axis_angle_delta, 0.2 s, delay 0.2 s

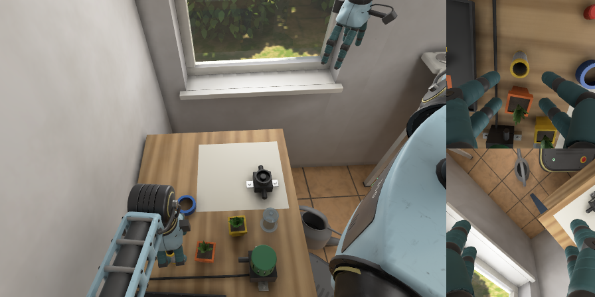R 349 -397 1115, 0 0 -100, 0 100 0, 112, tips 19 -66 131, 19 66 131, -19 66 131, -19 -66 131. L 412 235 901, 0 0 -100, 70 -72 0, 47, tips 19 32 131, 19 -31 131, -19 -31 131, -19 31 131. Base. Camera 164 316 1555, 41 -45 -79, -78 -63 -4

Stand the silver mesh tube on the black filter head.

right position: 0.0 -0.1 0.0; rotation: -0.61 -0.79 0.02 0.1
left position: 0.0 0.2 -0.6; rotation: 0.06 0.07 1.00 0.8; gripper: 4.7; thumb: 0.0 0.0 -0.1; index: 0.0 0.0 0.0; middle: 0.0 0.0 0.0; ring: 0.0 0.0 0.0
base: 0.0 0.0 0.0
